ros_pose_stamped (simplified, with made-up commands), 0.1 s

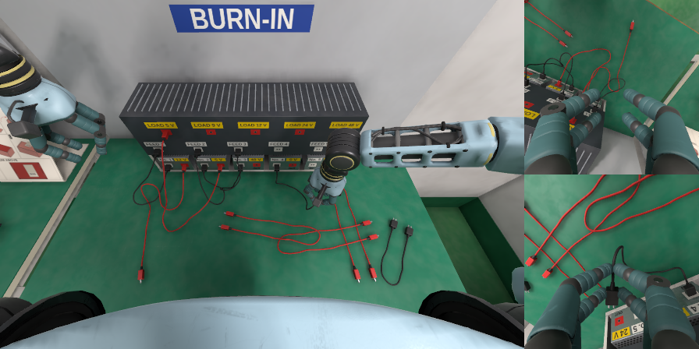R 395 -173 118, 4 -4 -100, 51 86 -1, 0, tips 19 -5 131, 19 10 130, -19 15 130, -19 -13 130. L 389 350 348, 0 0 -100, -42 91 0, 29, tips 19 23 131, 19 -23 131, -19 -22 131, -19 23 131. Base. Head 0 57. Camera 123 0 650, 55 0 -84, 0 -100 0
right_pose: {position: {x: 0.3951, y: -0.1727, z: 0.1180}, orientation: {x: 0.263, y: 0.965, z: -0.012, w: 0.022}}
right_gripper: {position: 0.0000}
right_thumb: {thumb_x: 0.0188, thumb_y: -0.0052, thumb_z: 0.1306}
right_index: {index_x: 0.0186, index_y: 0.0096, index_z: 0.1304}
right_middle: {middle_x: -0.0186, middle_y: 0.0145, middle_z: 0.1305}
right_ring: {ring_x: -0.0186, ring_y: -0.0129, ring_z: 0.1301}
left_pose: {position: {x: 0.3886, y: 0.3500, z: 0.3477}, orientation: {x: 0.215, y: -0.977, z: 0.001, w: 0.002}}
left_gripper: {position: 0.0290}
left_thumb: {thumb_x: 0.0187, thumb_y: 0.0226, thumb_z: 0.1311}
left_index: {index_x: 0.0186, index_y: -0.0226, index_z: 0.1309}
left_middle: {middle_x: -0.0186, middle_y: -0.0223, middle_z: 0.1311}
left_ring: {ring_x: -0.0186, ring_y: 0.0226, ring_z: 0.1313}
base: {forward: 0.0000, left: 0.0000, turn_left: 0.000}
head: {pan: -0.001, tilt: 0.988}

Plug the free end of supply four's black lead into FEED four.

right_pose: {position: {x: 0.4164, y: -0.1102, z: 0.1356}, orientation: {x: 0.104, y: 0.994, z: -0.012, w: 0.028}}
right_thumb: {thumb_x: 0.0186, thumb_y: 0.0358, thumb_z: 0.0917}
right_index: {index_x: 0.0186, index_y: -0.0404, index_z: 0.0683}
right_middle: {middle_x: -0.0186, middle_y: -0.0363, middle_z: 0.0729}
right_ring: {ring_x: -0.0186, ring_y: 0.0373, ring_z: 0.0734}
left_pose: {position: {x: 0.3887, y: 0.3501, z: 0.3475}, orientation: {x: 0.215, y: -0.977, z: 0.001, w: 0.002}}
left_gripper: {position: 0.0291}
left_index: {index_x: 0.0186, index_y: -0.0230, index_z: 0.1307}
left_middle: {middle_x: -0.0186, middle_y: -0.0224, middle_z: 0.1311}
left_ring: {ring_x: -0.0186, ring_y: 0.0227, ring_z: 0.1312}
base: {forward: 0.0001, left: 0.0000, turn_left: 0.000}
